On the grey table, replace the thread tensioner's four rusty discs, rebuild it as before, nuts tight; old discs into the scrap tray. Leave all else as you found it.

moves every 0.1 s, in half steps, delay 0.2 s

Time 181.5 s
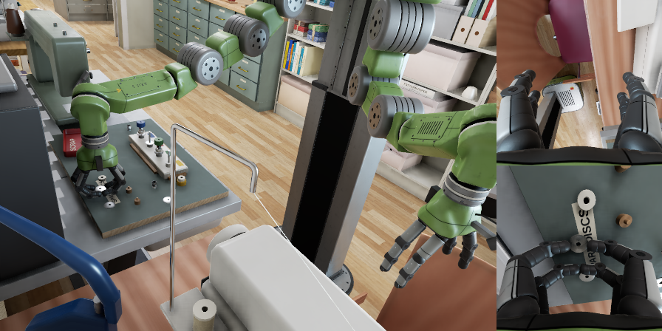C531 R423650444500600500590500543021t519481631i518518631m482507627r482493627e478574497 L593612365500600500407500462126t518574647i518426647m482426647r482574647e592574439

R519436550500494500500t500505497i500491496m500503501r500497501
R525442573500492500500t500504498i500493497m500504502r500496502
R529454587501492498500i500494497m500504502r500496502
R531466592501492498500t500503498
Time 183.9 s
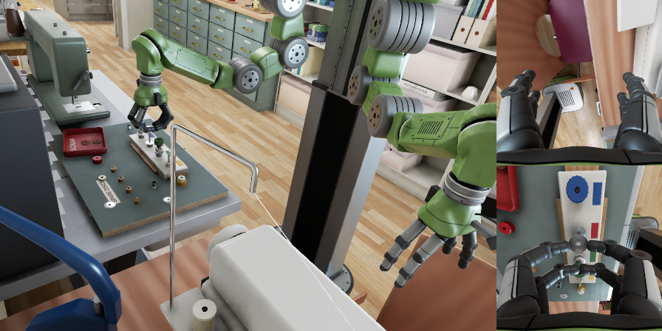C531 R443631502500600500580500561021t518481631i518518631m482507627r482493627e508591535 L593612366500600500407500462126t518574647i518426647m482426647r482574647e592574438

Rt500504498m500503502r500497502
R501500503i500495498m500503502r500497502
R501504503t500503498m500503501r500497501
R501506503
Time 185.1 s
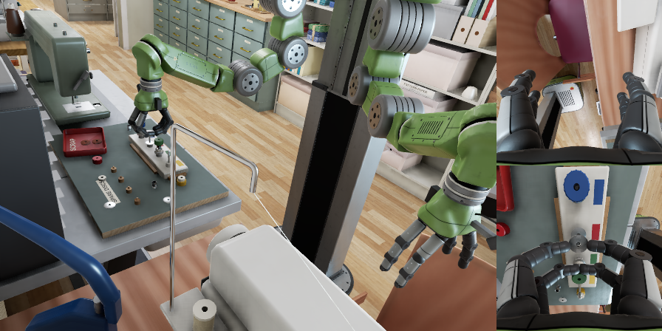C531 R443635502500600500579500561021t518481631i518518632m482507627r482493627e509593536 L593612366500600500407500462126t518574647i518426647m482426647r482574647e592574438

R501510503t500504498i499493497m500504502r500496502
R499510502i499494497r500496502
R499510502t500503498i499495497m500503501
R502510501
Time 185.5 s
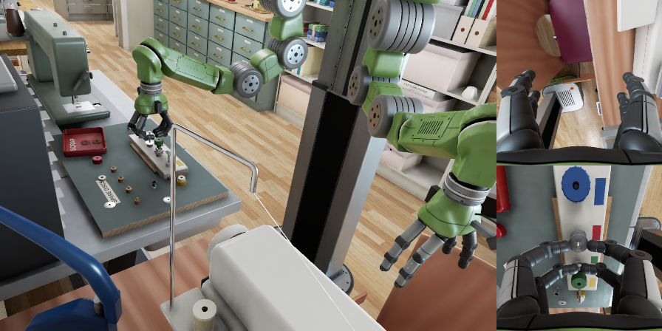C531 R443637502500600500579500561021t518481631i518518632m482510628r482491628e509595536 L593612366500600500407500462126t518574647i518426647m482426647r482574647e592574438

R502510501t500504498i499493497m500500499r500501500
R501510503t500506497i499490496m500496498r500504498
R501510503t500508496i499488494m500494497r500506497
R499510502r500505497
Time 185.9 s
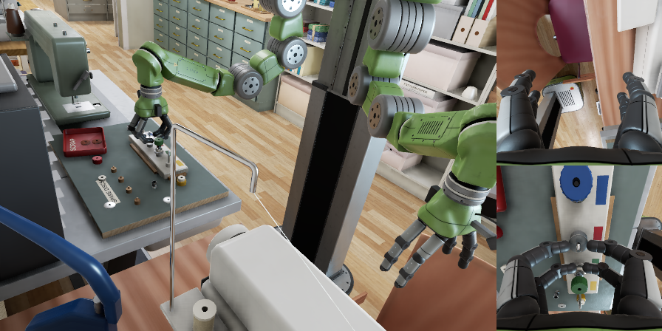C531 R443640502500600500579500561021t518481631i518518631m482512629r482488629e509596536 L593612366500600500407500462126t518574647i518426647m482426647r482574647e592574438

R499510502r500502499
R501510503t500507496i499490495m500501500r500499500
R501506503t500506497i499492496m500502501r500498501
Rt500505498i499493497m500503502r500497502
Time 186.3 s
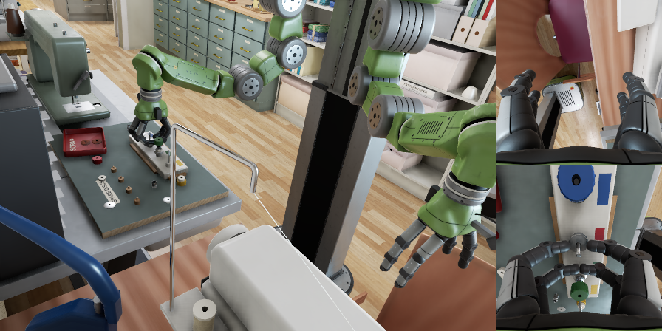C531 R443642502500600500580500561021t519481631i518518631m482507627r482493627e510597536 L593612366500600500407500462126t518574647i518426647m482426647r482574647e592574438

Rt500504498i499494497m500504502r500496502
Ri499495498
Rt500503498m500503501r500497501
Rt500504497m500501500r500499500
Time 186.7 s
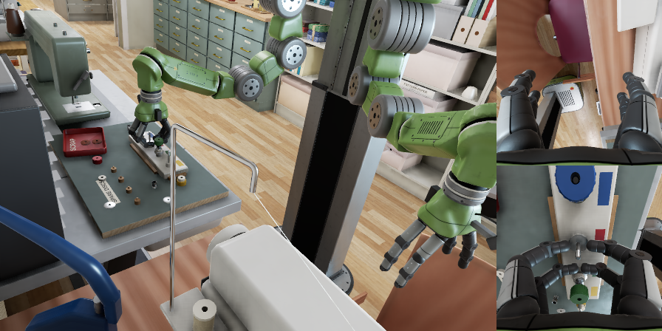C531 R443643502500600500580500561021t519481632i518518631m482510628r482490629e510597536 L593612366500600500407500462126t518574647i518426647m482426647r482574647e592574438

Rt500504498m500499500r500501500
Rt500501500i500498499m500499500r500501500
Rt500499501i500501500m500500499r500500499
Rt500498500m500502500r500498500
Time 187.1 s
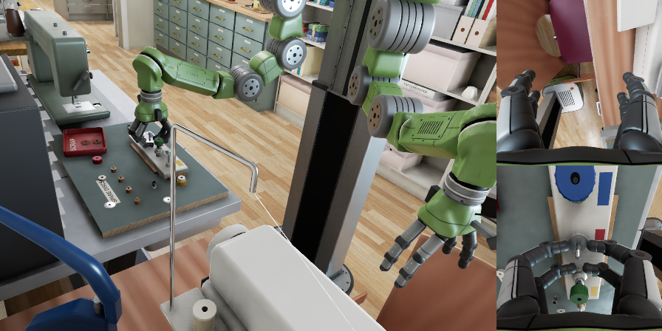C531 R443643502500600500580500561021t519481631i518518632m482512629r482488629e510597536 L593612366500600500407500462126t518574647i518426647m482426647r482574647e592574438

Rt500497500i500503500m500503500r500497500
Rt500495499i500506499m500509501r500490501
Rm500510501r500490501
Rt500498499m500508501r500492501
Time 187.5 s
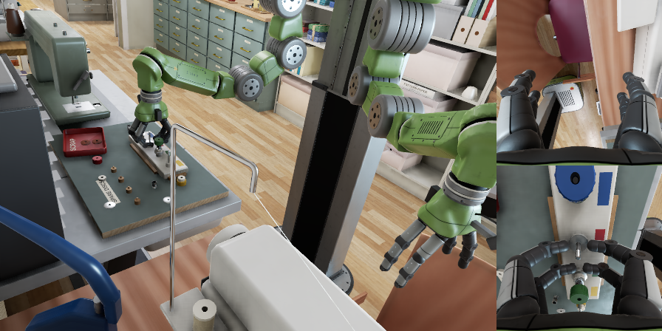C531 R443643502500600500580500561024t519479632i518519632m482513629r482487629e510597536 L593612366500600500407500462126t518574647i518426647m482426647r482574647e592574438

Rm500505501
Rt500501500r500498501
hold
R502494501
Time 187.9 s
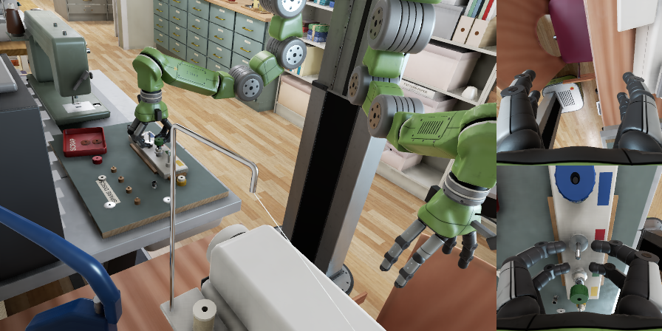C531 R443643502500600500580500561033t519475631i518524631m482523630r482477630e510597536 L593612366500600500407500462126t518574647i518426647m482426647r482574647e592574438

R502486501
R501474503
R499466502
R499462502
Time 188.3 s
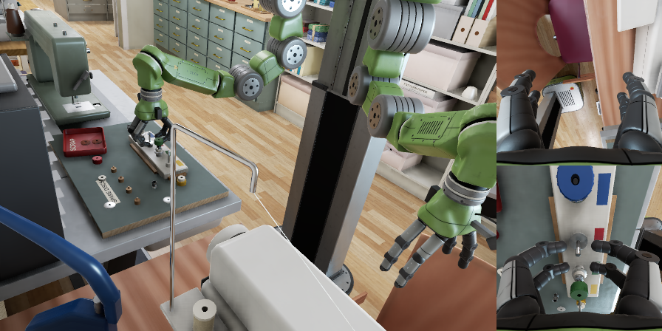C531 R443641502500600500580500561032t519476631i518524631m482523630r482477631e510597536 L593612366500600500407500462126t518574647i518426647m482426647r482574647e592574438

R503460499
R506458489
R512458476
R521462454
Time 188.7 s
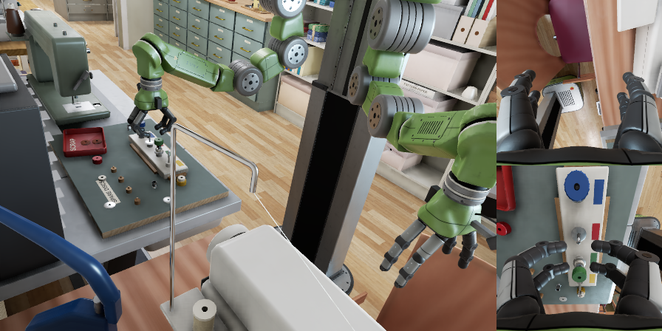C531 R443633502500600500580500561032t519476631i518524631m482524630r482477631e509593536 L593612366500600500407500462126t518574647i518426647m482426647r482574647e592574438

R530470432
R534482421
R536492415
R538502416
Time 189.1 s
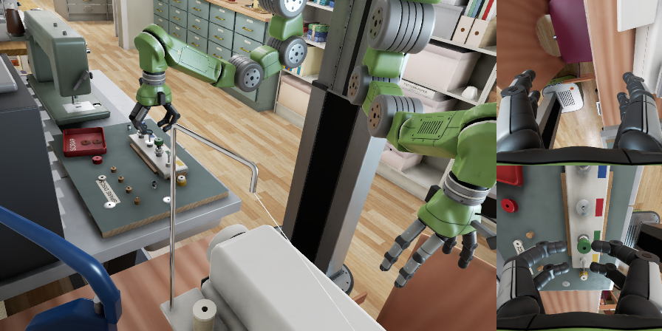C531 R448626490500600500580500561032t519476631i518524631m482524630r482477631e508588532 L593612366500600500407500462126t518574647i518426647m482426647r482574647e592574438

R538508416
R537514417
R535520419
R534528421
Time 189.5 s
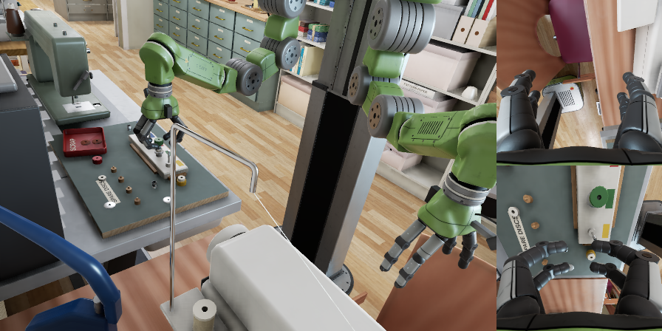C531 R457627468500600501580500561032t519476631i518524631m482524630r482477631e507589521 L593612365500600500407500462126t518574647i518426647m482426647r482574647e592574438

R533534423
R530538432
R527540443
R520540456
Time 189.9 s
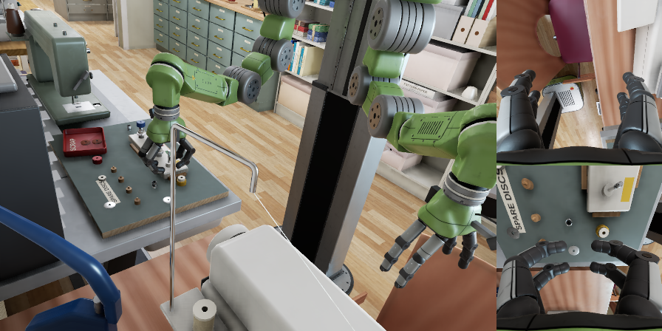C531 R465635451500600501580499561032t519476631i518524631m482524630r482477631e507592512 L593612365500600500407500462126t518574647i518426647m482426647r482574647e592574439

R515536467
R509526480
R506518489
hold
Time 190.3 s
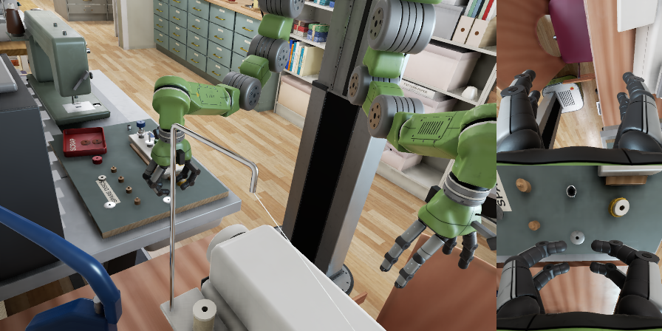C531 R468642443500600501580499561032t519476631i518524631m482524630r482477631e507594508 L593612365500600500407500462126t518574647i518426647m482426647r482574647e592574439

Re504474508
R499500502
Re503474505
Re503476505
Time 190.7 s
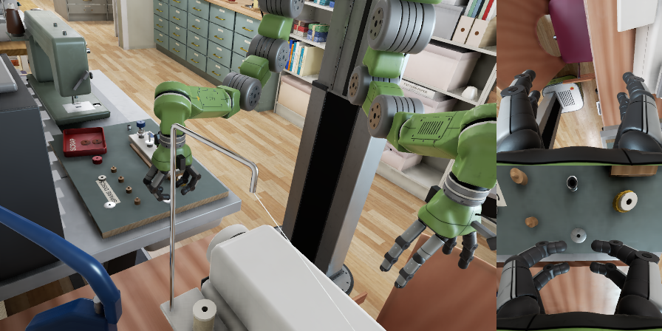C531 R469644442500600500580500561032t519476631i518524631m482524630r482477631e507594507 L593612366500600500407500462126t518574647i518426647m482426647r482574647e592574439

hold
hold
R501504503
R501510504
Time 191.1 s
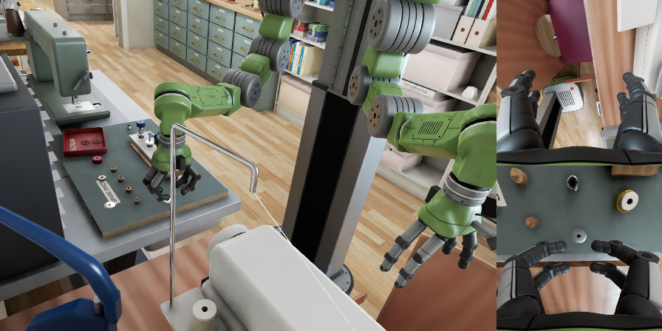C531 R469644441500600500580500561032t519476631i518524631m482524630r482477631e507592507 L593612365500600500407500462126t518574647i518426647m482426647r482574647e592574439

R499520502
R499528502
R499528502
R499522502
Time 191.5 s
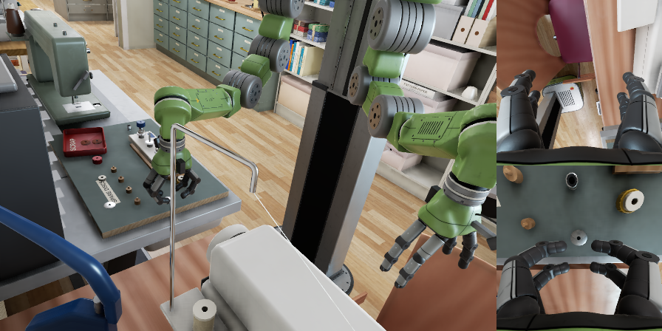C531 R469647442500600500580500561032t519476631i518524631m482524630r482477631e507593508 L593612365500600500407500462126t518574647i518426647m482426647r482574647e592574439

R501516503
R501510503
R501504503
hold
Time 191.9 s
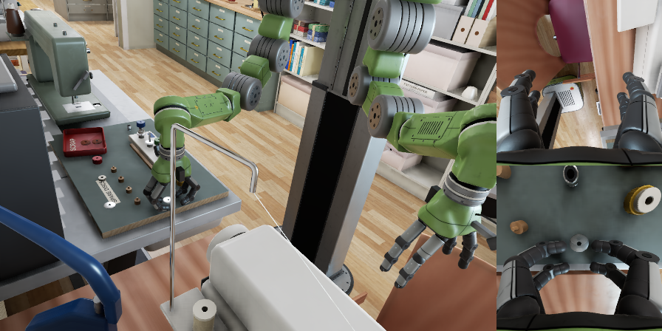C531 R469652441500600500579500561032t519476631i518524631m482524630r482477631e508594508 L593612365500600500407500462126t518574647i518426647m482426647r482574647e592574439

hold
Rt500506500i500495500m500495500r500505500
hold
Ri500495500r500505500
Rt500502500i500495500m500495500r500505500
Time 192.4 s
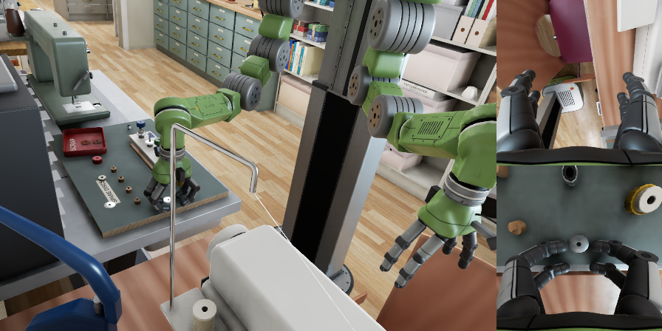C531 R469652441500600500580500561027t519479631i518522631m482521630r482479631e508594508 L593612365500600500407500462126t518574647i518426647m482426647r482574647e592574439

Rt500497500i500499500r500504500
Rt500499498i500497498m500498499r500502498
Rt500501498i500495497m500497498r500503497
R499500502t500505498i500493497m500495497r500505497
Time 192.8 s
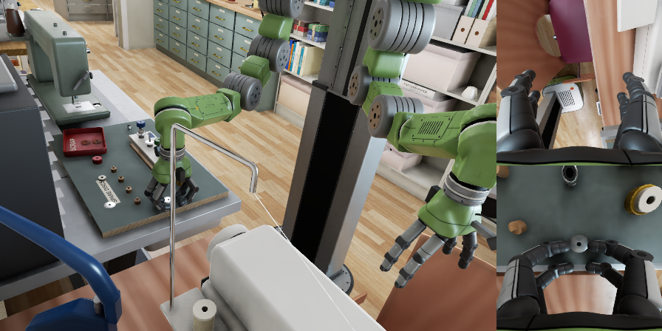C531 R469652441500600500580500561023t519480631i518519631m482516630r482484631e508594508 L593612366500600500407500462126t518574647i518426647m482426647r482574647e592574439

Ri500493497m500495498r500505498
Rt500506498i500491497m500495499r500505499
R501498504t500507498i500490496m500496499r500505499
R501494504t500508497i500488495m500496499r500504499
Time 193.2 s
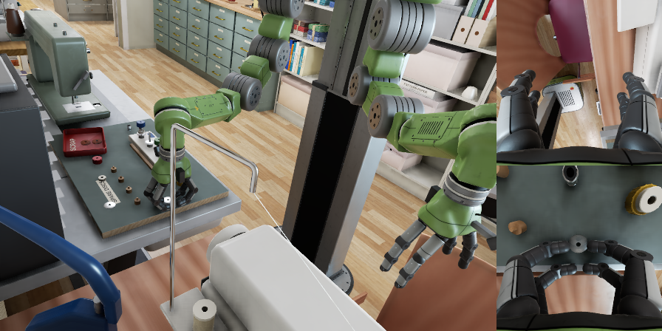C531 R469652441500600500580500561022t519480630i518518630m482512628r482489628e508594508 L593612365500600500407500462126t518574647i518426647m482426647r482574647e592574439

R499490502r500503499
R499484502
R501470504
R501454509t500507496i500490496m500501501r500499501
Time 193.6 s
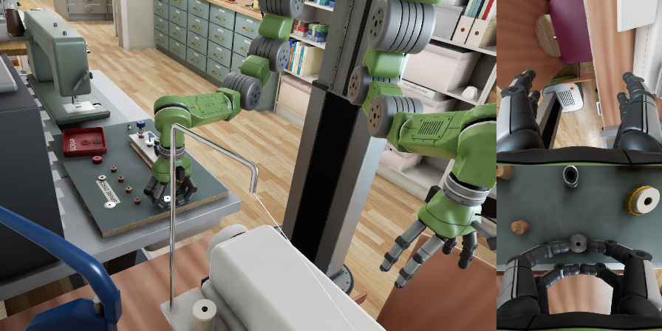C531 R468650442500600500580500561021t519481632i518518631m482508627r482493627e508594508 L593612365500600500407500462126t518574647i518426647m482426647r482574647e592574439

R498438520t500506496i500492497m500502501r500498501
R493428540t500505497i500493498m500503502r500497502
R489432561t500504498i500494498m500504502r500496502
R486448582i500495497
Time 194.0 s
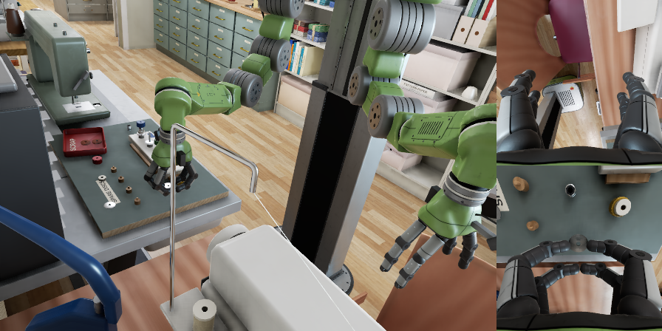C531 R468638446500600500580501561021t519481631i518518632m482509628r482492628e508591511 L593612365500600500407500462126t518574647i518426647m482426647r482574647e592574439

R486466590i500495497m500503501r500497501
R484482589i500494497m500501500r500499500
R485494579t500506497i500491496m500497499r500503499
R489502566t500507496i500488494m500494497r500506497
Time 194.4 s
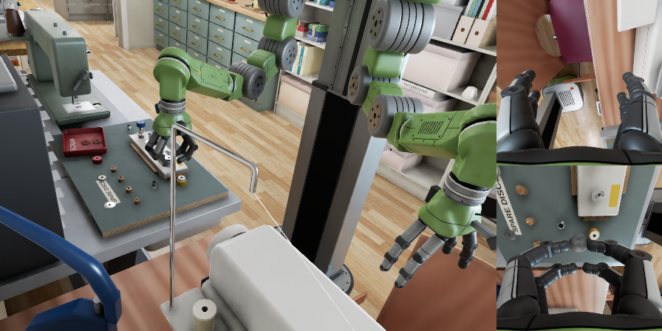C531 R465630461500600499580501561021t519481631i518518631m482513629r482488629e510590519 L593612366500600500407500462126t518574647i518426647m482426647r482574647e592574438

R492506552t500508496
R495508536
R497504522t499507496i500489495m500500499r500501500
R499502510t499506497i500490496m500502501r500498501
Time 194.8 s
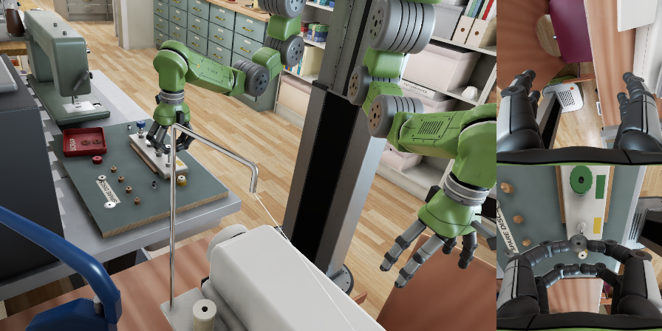C531 R463630474500600500580500561021t519481631i518518631m482508627r482493627e513590528 L593612366500600500407500462126t518574647i518426647m482426647r482574647e592574438

Rt500505497i500492496m500503501r500497501
Rt500504498i500493497m500503502r500496502
Ri500494497m500503502
R501500503i500493497
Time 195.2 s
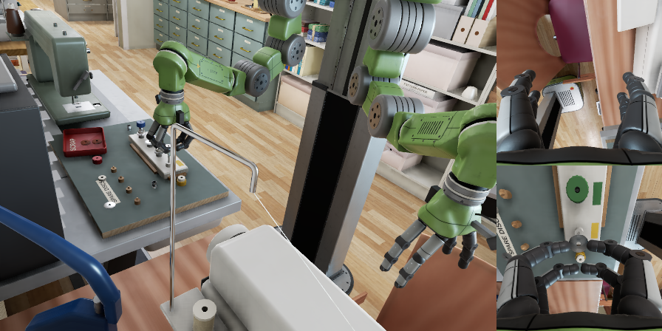C531 R462631476500600500580500561021t518481631i518518632m482510627r482491627e514591529 L593612366500600500407500462126t518574647i518426647m482426647r482574647e592574438

R501504503i500492496m500500499r500501500e501496503 Le500502500
R501508503t500505497i500491496m500498499e503500503
R501510503t500506497i500491495r500502499e501506503
R499510502i500490495m500498499r500502499e502508501
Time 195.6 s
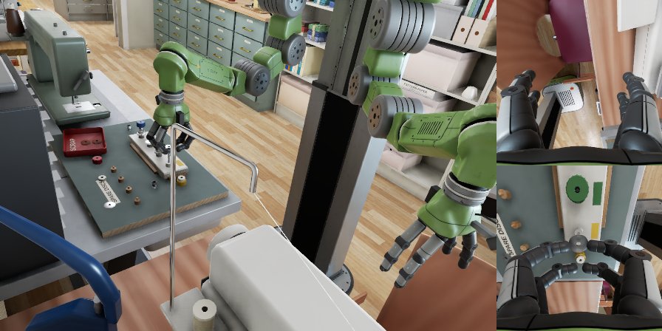C531 R463632476500600500580500561021t518481631i518518632m482511628r482490629e514590530 L593612366500600500407500462126t518574647i518426647m482426647r482574647e592574438

R499508502e500506500
R501510503e501504503
R501510503i500491496r500499500
R501510503t500505497i500492496m500501501
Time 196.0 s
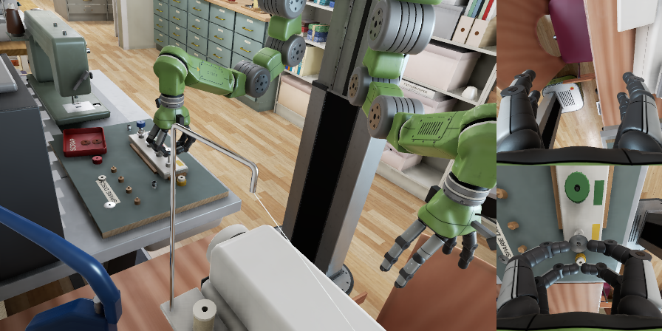C531 R462634476500600500580500561021t518481631i518518632m482509627r482492628e514592530 L593612365500600500407500462126t518574647i518426647m482426647r482574647e592575438

R499510502
R499510502
R501510503
R501508503m500501500
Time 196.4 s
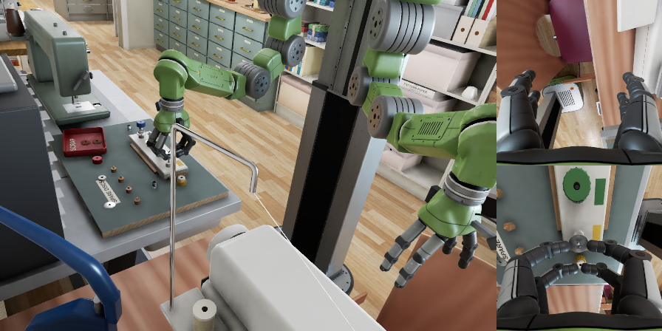C531 R462637476500600500580500561021t518481631i518518632m482510628r482491628e514592530 L593612366500600500407500462126t518574647i518426647m482426647r482574647e592575438

R499508502
R499510502
R499510502
R501508503t500506497i500491495m500499499
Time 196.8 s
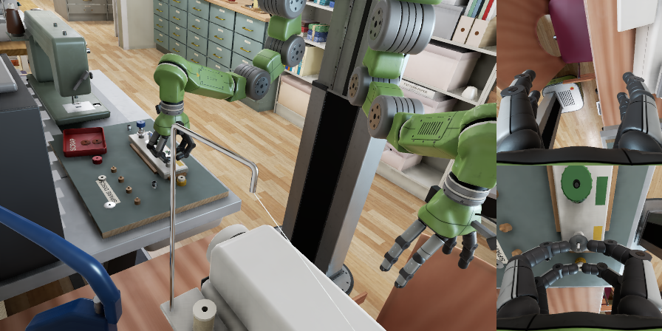C531 R462639476500600500580500561021t518481631i518518632m482511628r482491628e514594530 L593612366500600500407500462126t518574647i518426647m482426647r482574647e592575438

R501510503i500490495m500498499r500501499
R501510503
R499510502
R499510502
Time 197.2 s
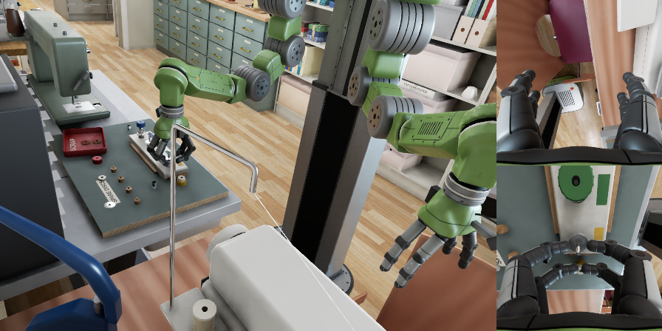C531 R463642476500600500579500561021t518481631i518518631m482510628r482491627e515595530 L593612366500600500407500462126t518574647i518426647m482426647r482574647e592575438

R501510503
R501508503
Ri499491496m500501501r500500501
hold
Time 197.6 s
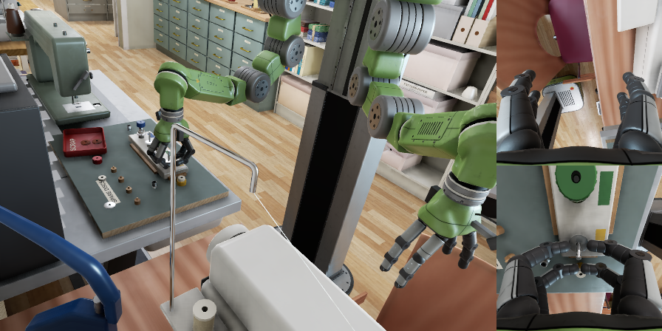C531 R462644476500600500579500561021t518481631i518518631m482509627r482492627e515596531 L593612365500600500407500462126t518574647i518426647m482426647r482574647e592575438

R501500503r500499501
Rt500505497i499492496
Ri499492496m500501500
Ri499493496r500499500
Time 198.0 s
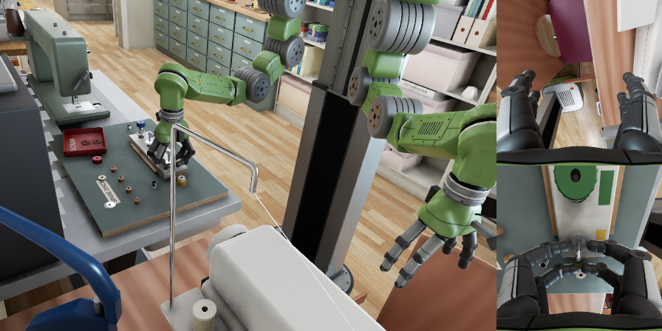C531 R463644476500600500580500561021t518481631i518518632m482510628r482491628e515596531 L593612366500600500407500462126t518574647i518426647m482426647r482574647e592575438

Rt500502499i500496498
Rt501500500i500499500m500499500r500501500
Rt500499500i500501500m500501500r500499500
Rt500498500i500502500r500498500
Rt500497500i500503500m500503500r500497500
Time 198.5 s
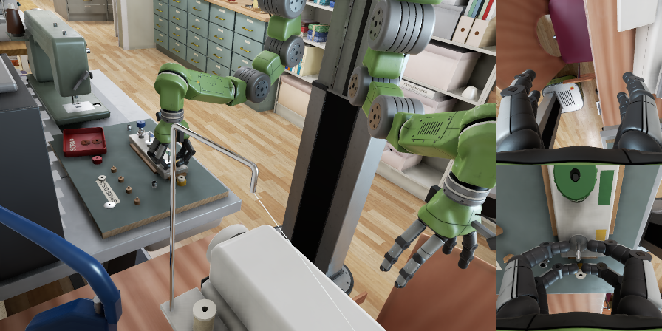C531 R463644476500600500580500561021t518481631i518518631m482510628r482491628e515596531 L593612366500600500407500462126t518574647i518426647m482426647r482574647e592575438

Rt500494499i500507499m500511501r500488501
Rt500496500i500505500m500511502r500488502
Rt500499500i500503500m500509502
hold
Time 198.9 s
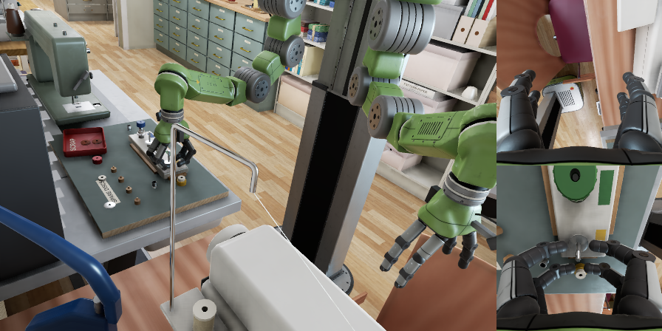C531 R463644476500600500580500561031t518476631i518523631m482517629r482484629e515596531 L593612366500600500407500462126t518574647i518426647m482426647r482574647e592575438

Rr500498501
hold
Ri500500499m500501500
R499496502r500499500
R499492502
R499486502
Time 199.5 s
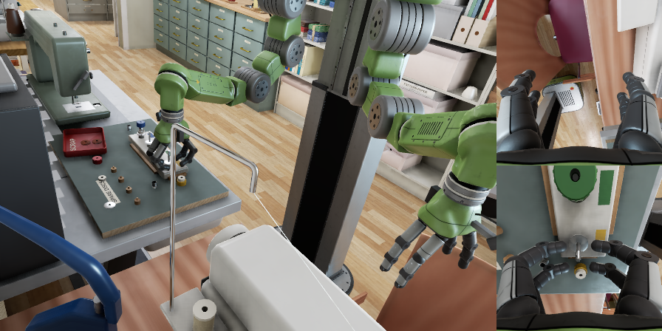C531 R463644476500600500580500561032t518476631i518524631m482523630r482477631e515596531 L593612366500600500407500462126t518574647i518426647m482426647r482574647e592575438

R501478503
R501472503
R501470503
R499470502
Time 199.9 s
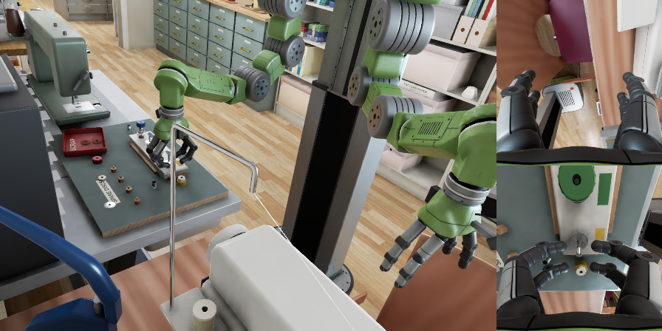C531 R463641476500600500580500561032t518476631i518524630m482524630r482476630e515594530 L593612365500600500407500462126t518574647i518426647m482426647r482574647e592575438

R499468502
R494472492500498500500
R483480474500492500500
R469488452500484500500
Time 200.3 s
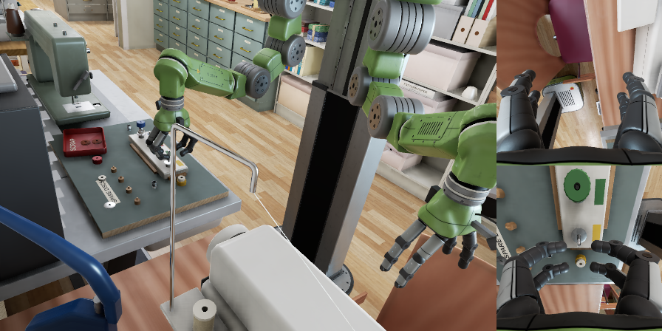C531 R462635476500600500579500561032t518476631i518524630m482524630r482476630e514592530 L593612366500600500407500462126t518574647i518426647m482426647r482574647e592575438

R460494436498474499500
R453500426498468499500
R451506423499466502500
R451510423497466501500
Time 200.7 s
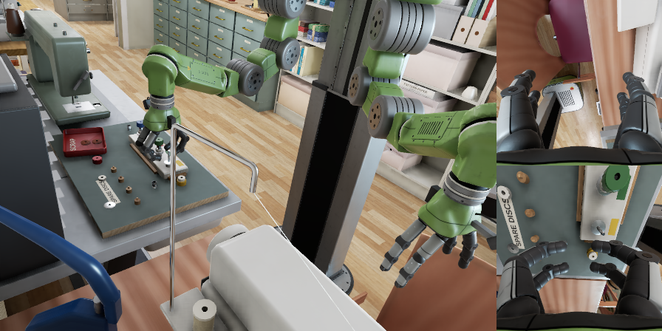C531 R456632466500600500572500570032t518476631i518524630m482524630r482476630e507588521 L593612366500600500407500462126t518574647i518426647m482426647r482574647e592575438

R453514426497466501500
R454520428497466503500
R456526435497466503500
R463528446497466501500
